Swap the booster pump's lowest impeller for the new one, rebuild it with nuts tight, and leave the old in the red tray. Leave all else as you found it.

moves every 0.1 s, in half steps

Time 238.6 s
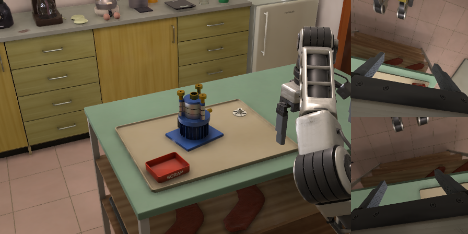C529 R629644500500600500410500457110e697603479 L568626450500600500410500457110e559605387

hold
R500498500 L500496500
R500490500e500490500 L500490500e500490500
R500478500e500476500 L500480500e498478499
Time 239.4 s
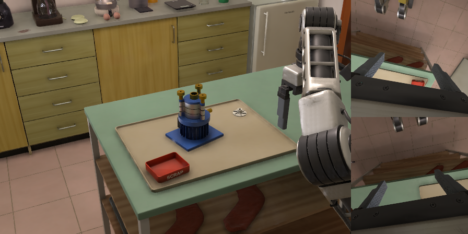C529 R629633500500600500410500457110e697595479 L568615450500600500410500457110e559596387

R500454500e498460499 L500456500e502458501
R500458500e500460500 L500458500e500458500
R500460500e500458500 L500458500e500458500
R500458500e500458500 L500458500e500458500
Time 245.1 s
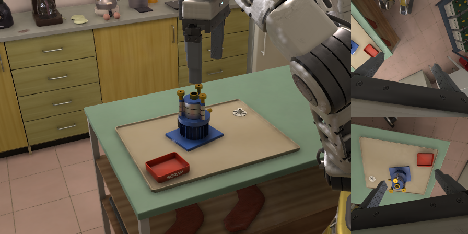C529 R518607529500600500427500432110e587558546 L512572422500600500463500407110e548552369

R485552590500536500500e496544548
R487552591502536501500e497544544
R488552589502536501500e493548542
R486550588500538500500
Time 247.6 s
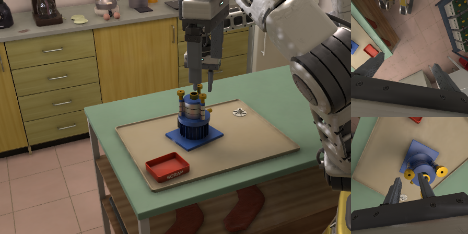C529 R519650563500600500404500527038e590586569 L512572422500600500463500407110e548552369

R500514500
R500528500
R500536500
R500532500500508500500
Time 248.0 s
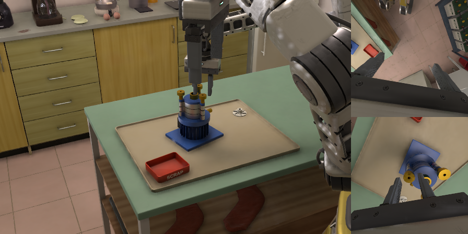C529 R519655563500600500404500527038e590588570 L512572422500600500463500407110e548552369

R501522498500544500500e502514505
R501510498500580500500e503510504
R500502500500598500500
R499498502500602500500
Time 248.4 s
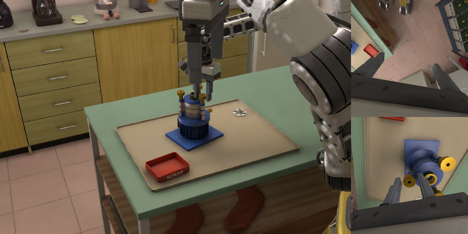C529 R519658563500600500428500569038e590590570 L512572422500600500463500407110e548552370

R500498500500604500500e502500501
R500500500500604500500
R502502501500604500500
R500500500500604500500
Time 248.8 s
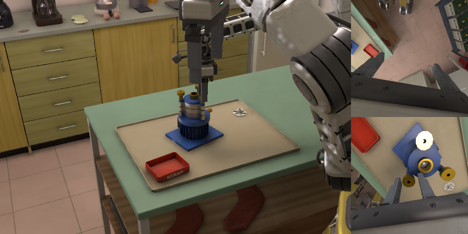C529 R519658563500600500496500600038e590590570 L512572422500600500463500407110e548552370

R498500499500604500500e500502500
R498500499500604500500
R502500501500604500500
R500498500500602500500
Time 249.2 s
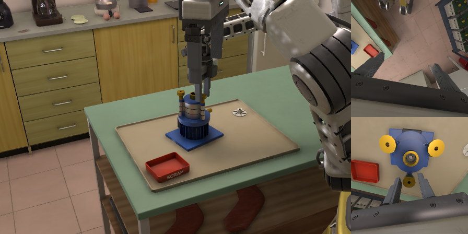C529 R519658563500600500559500581038e590589570 L512572422500600500463500407110e548552370

R500500500501602498500e499504502
R500500500501604498500
R500502500500604500500
R500500500500604500500
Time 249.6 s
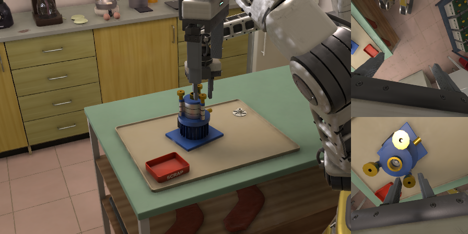C529 R519658563500600500600500509038e590589570 L512572422500600500463500407110e548552369

R500500500500604500500e502504501
R500500500500604500500
R500500500500602500500
R500498500500598500500
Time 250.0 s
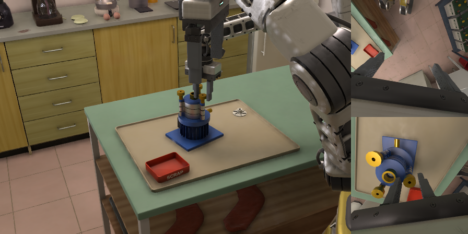C529 R519658563500600500584500445038e590589570 L512572422500600500463500407110e548552370

R501500503500578500500
R500500500500556500500
R500500500500544500500
R500500500500540500500
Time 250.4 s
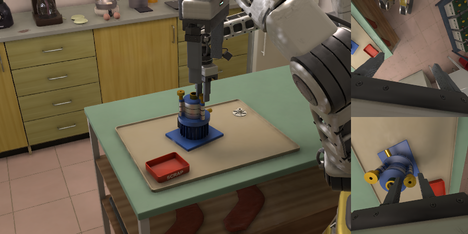C529 R519658563500600500541500409038e590588569 L512572422500600500463500407110e548552370

R501500498500538500500e489458478
R500502500500530500500e482438465
R499498502500520500500e484446466
hold
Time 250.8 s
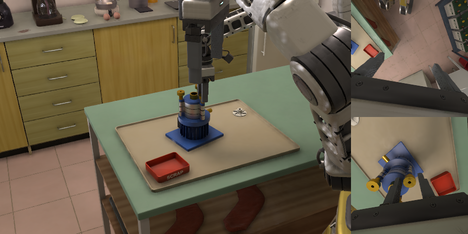C529 R519658563500600500520500402038e587579564 L512572422500600500463500407110e548552369

R499498502500502500500
hold
R500500500500500500472
hold
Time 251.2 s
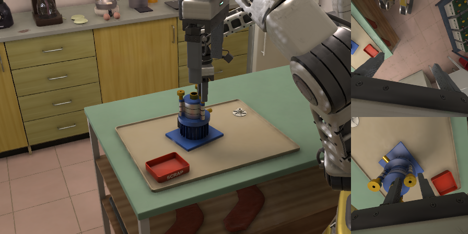C529 R519657563500600500519500402038e587578563 L512572422500600500463500407110e548552369

hold
hold
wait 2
R502502501500456500500e510528519
R500502500500410500500e517560536
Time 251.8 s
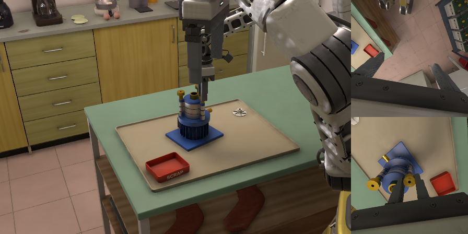C529 R519657563500600500530500405024e588580565 L512572422500600500463500407110e548552369

R501500503500390500500e515564535
R501500503500390500500
R501500503500390500500
R501500503500390500500
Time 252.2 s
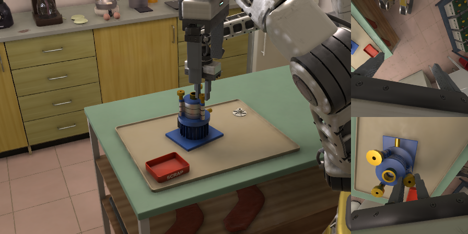C529 R519657563500600500589500455024e590589570 L512572422500600500463500407110e548552370

R501500503500388500500
R501500503500388500500
R501500503500390500500
R501500503500390500500
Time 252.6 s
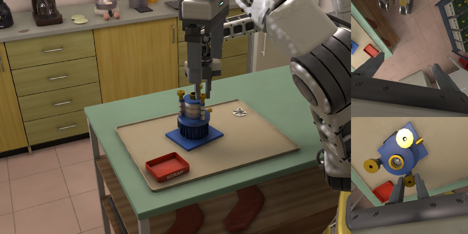C529 R519657563500600500594500534024e590592571 L512572422500600500463500407110e548552369

R501500503500390500500e499506502
R501500503500390500500
R501500503500390500500
R501500503500388500500
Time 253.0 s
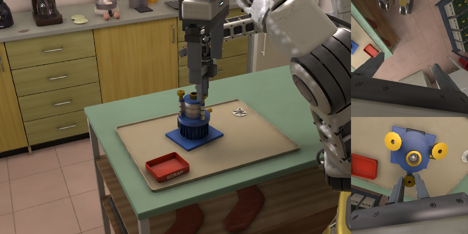C529 R519657563500600500550500587024e590594572 L512572422500600500463500407110e548552370

R501500503500388500500e499506502
R501500503500390500500
R501500503500390500500
R501500503500390500500
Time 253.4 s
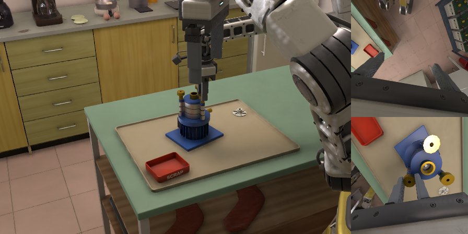C529 R519657563500600500462500592024e590596572 L512572422500600500463500407110e548552370

R501500503500390500500e497504501
R501500503500388500500
R501500503500388500500
R501500503500390500500
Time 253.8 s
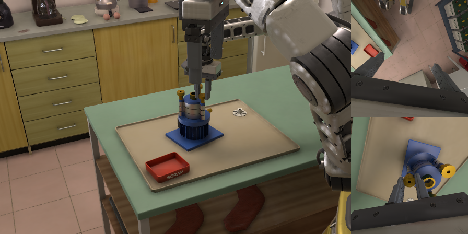C529 R519657563500600500407500536024e590597573 L512572422500600500463500407110e548552369

R501500503500390500500e500500500
R501500503500390500500
R501500503500390500500
R501500503500390500500
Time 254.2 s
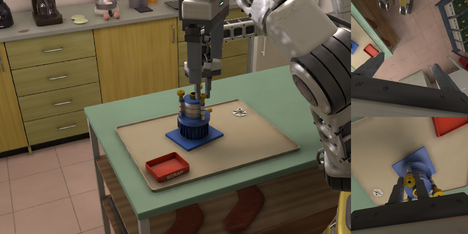C529 R519657563500600500409500458024e590598573 L512572422500600500463500407110e548552369

R501500503500388500500
R501500503500388500500
R501500503500390500500e500500500
R501500503500398500500
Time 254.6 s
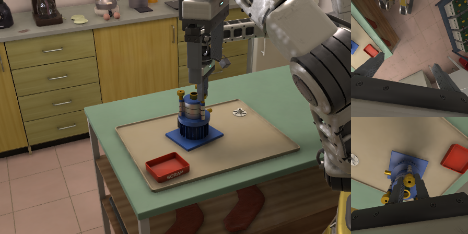C529 R519657563500600500468500405024e590599573 L512572422500600500463500407110e548552369

R501500503500434500500
R501500503500474500500
hold
hold
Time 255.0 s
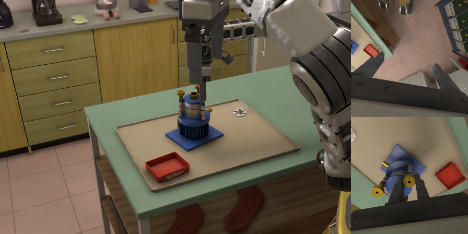C529 R519657563500600500497500400024e590600573 L512572422500600500463500407110e548552370

R500500500
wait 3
R502500501500546500510
R501500503500592500500
R502500501500612500500
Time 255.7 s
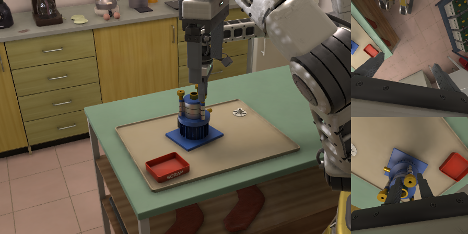C529 R519657563500600500465500406034e591600573 L512572422500600500463500407110e548552370

R500500500500614500500e501490498
R500500500500614500500
R498500499500612500500
R500500500500612500500
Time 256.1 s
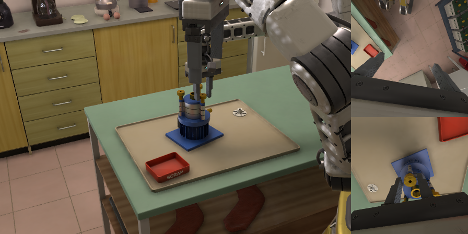C529 R519657563500600500412500453034e591598573 L512572422500600500463500407110e548552370

R500500500500614500500
R500500500500614500500e501490498
R500500500500612500500
R500500500500612500500
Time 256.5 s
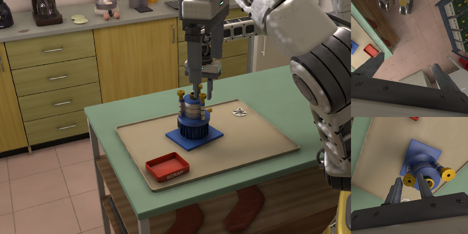C529 R519657563500600500406500534034e590597573 L512572422500600500463500407110e548552369

R500502500500614500500
R500500500500614500500e499490497
R500498500500612500500
R500498500500612500500
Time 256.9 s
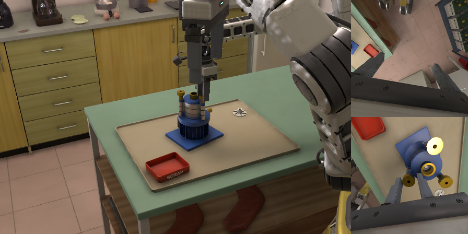C529 R519657563500600500471500596034e590595572 L512572422500600500463500407110e548552369

R500500500500614500500
R500502500500614500500e497488496
R500500500500614500500
R500498500500612500500
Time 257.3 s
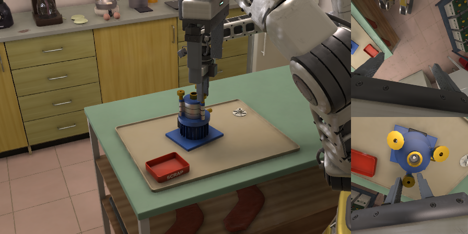C529 R519657563500600500552500585034e590594572 L512572422500600500463500407110e548552369

R500500500500612500500
R500500500500614500500
R500500500500614500500e496488495
R501500498501612498500
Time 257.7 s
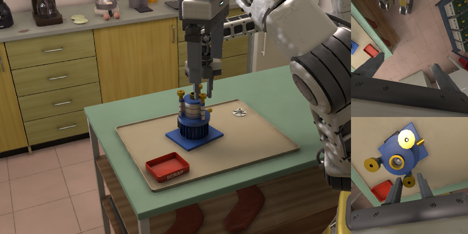C529 R519657563500600500598500519034e590592571 L512572422500600500463500407110e548552369

R500500500500612500500
R500500500500614500500
R500500500500614500500e497486494
R500500500500612500500
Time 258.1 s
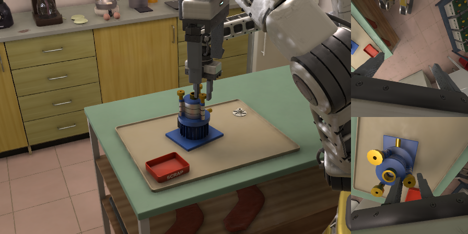C529 R519657563500600500580500440034e590590570 L512572422500600500463500407110e548552370

R500500500500606500500
R500500500500572500500
R500500500500528500486
R500500500500468500500
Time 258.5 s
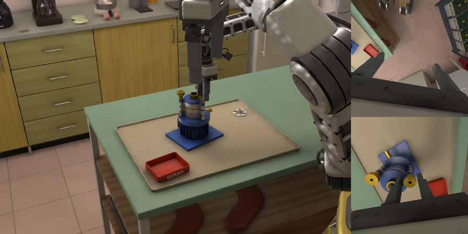C529 R519657563500600500540500408031e590588569 L512572422500600500463500407110e548552370

R500500500500420500500
R500500500500398500500
R500500500500394500500e501506503
R500500500500392500500
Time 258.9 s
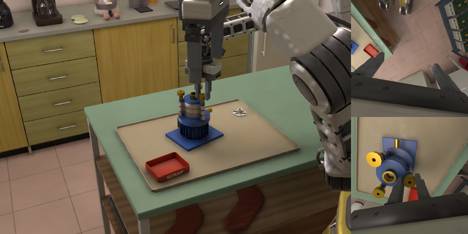C529 R519657563500600500588500452026e590590570 L512572422500600500463500407110e548552370

R500500500500392500490
R500500500500392500500
R502500501500394500500
R502500501500394500500
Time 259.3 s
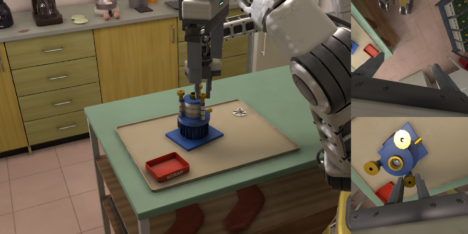C529 R519657563500600500598500519026e590593571 L512572422500600500463500407110e548552369

R503500499500394500500e504502502
R503500499500392500500
R503500499500392500500
R503500499500394500500
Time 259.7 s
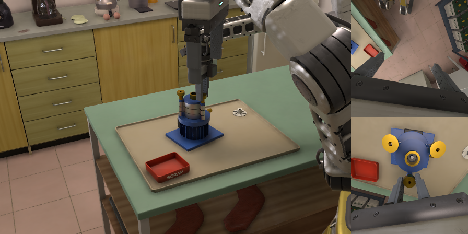C529 R519657563500600500547500588026e590594572 L512572422500600500463500407110e548552369

R504500502500394500500
R504500502500392500500
R504500502500392500500e502502501
R504500502500394500500
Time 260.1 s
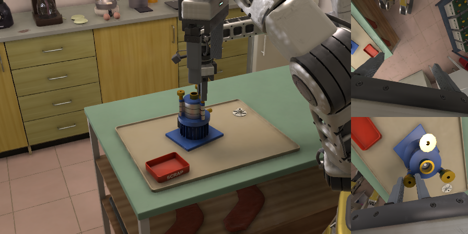C529 R519657563500600500471500596026e590596572 L512572422500600500463500407110e548552369

R504500502500394500500
R504500502500394500500
R503500504500394500500
R503500504500394500500e504502502
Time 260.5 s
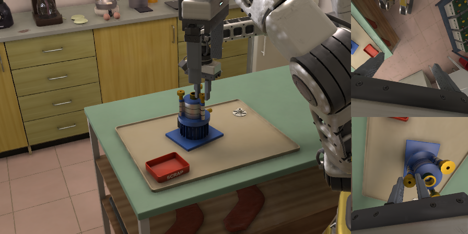C529 R519657563500600500412500547026e590597573 L512572422500600500463500407110e548552370

R503500504500394500500
R503500504500392500500
R503500504500392500500
R503500504500394500500
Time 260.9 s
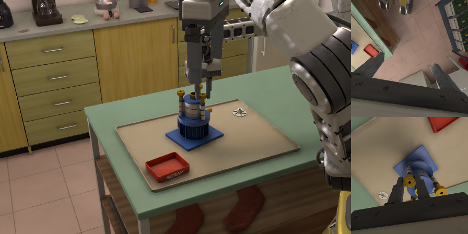C529 R519657563500600500404500470026e590598573 L512572422500600500463500407110e548552369

R501500503500394500500e502504501
R500500504500394500500
R500500504500394500500
R501500503500394500500
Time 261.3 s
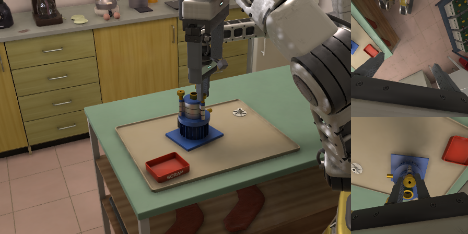C529 R519657563500600500453500412026e591600573 L512572422500600500463500407110e548552369

R501500503500400500500e502502501
R501500503500436500500
R499500502500476500500
hold
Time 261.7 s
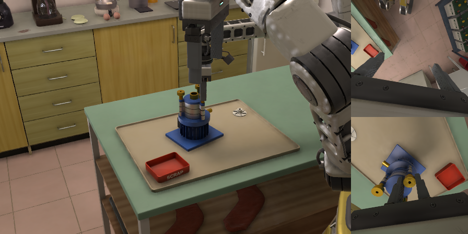C529 R519657563500600500499500400026e591600573 L512572422500600500463500407110e548552369

hold
R499500502500546500510
R499500502500594500508
R500500500500614500500e501490498
